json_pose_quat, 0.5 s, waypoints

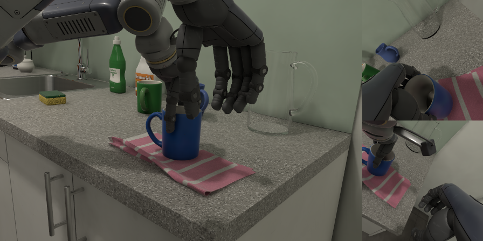R 438 -167 163, 0 0 -100, 100 -1 0, 40, tips 15 19 124, 21 75 125, 4 74 125, -13 75 122, -28 77 109. L 589 8 75, 0 0 -100, -97 -22 0, 70, tips 14 -6 125, 21 -91 125, 4 -91 125, -12 -86 122, -28 -87 109. Camera 134 -397 245, 72 64 -27, 67 -74 4
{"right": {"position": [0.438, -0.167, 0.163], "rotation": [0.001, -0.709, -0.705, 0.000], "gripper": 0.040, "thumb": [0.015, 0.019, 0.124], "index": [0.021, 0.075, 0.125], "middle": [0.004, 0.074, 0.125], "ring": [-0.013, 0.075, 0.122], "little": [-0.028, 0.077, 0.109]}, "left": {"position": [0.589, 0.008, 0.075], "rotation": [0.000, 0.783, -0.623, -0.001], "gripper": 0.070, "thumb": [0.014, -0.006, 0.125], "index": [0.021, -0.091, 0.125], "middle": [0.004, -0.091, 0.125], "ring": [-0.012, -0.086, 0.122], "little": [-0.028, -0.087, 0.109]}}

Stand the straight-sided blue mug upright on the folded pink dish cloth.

{"right": {"thumb": [0.015, 0.018, 0.124], "index": [0.021, 0.075, 0.126], "middle": [0.004, 0.074, 0.126], "ring": [-0.012, 0.075, 0.122]}, "left": {"position": [0.589, 0.009, 0.076], "rotation": [0.001, 0.782, -0.623, -0.001], "gripper": 0.076, "thumb": [0.014, -0.002, 0.125], "index": [0.021, -0.094, 0.125], "middle": [0.004, -0.094, 0.125], "ring": [-0.012, -0.089, 0.122], "little": [-0.028, -0.088, 0.109]}}
